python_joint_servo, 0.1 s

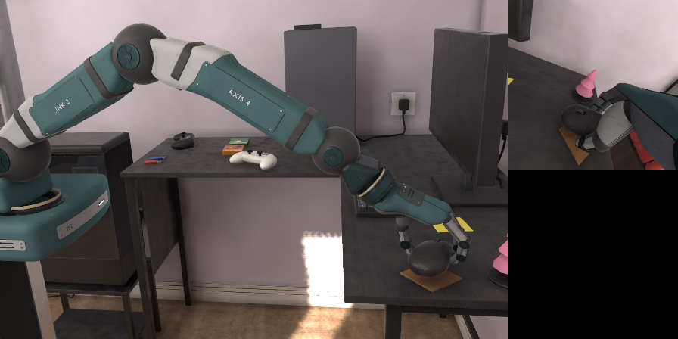R joints 7 53 70 9 21, 826 -64 797, 25 19 -95, 90 -40 15, 53, tips 15 11 124, 21 78 125, 4 80 125. Torso joints 472. Camera 667 -804 1175, -17 94 -30, 99 16 -5
arm.servo_j([0.118, 0.917, 1.221, 0.162, 0.371])
arm.gripper.move(0.053)
arm.move_thumb(0.015, 0.011, 0.124)
arm.move_index(0.021, 0.078, 0.125)
arm.move_middle(0.004, 0.080, 0.125)
torso.move(0.472)

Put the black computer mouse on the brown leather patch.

arm.servo_j([0.118, 0.933, 1.228, 0.139, 0.371])
arm.gripper.move(0.038)
arm.move_thumb(0.016, 0.024, 0.123)
arm.move_index(0.020, 0.070, 0.124)
arm.move_middle(0.004, 0.075, 0.124)
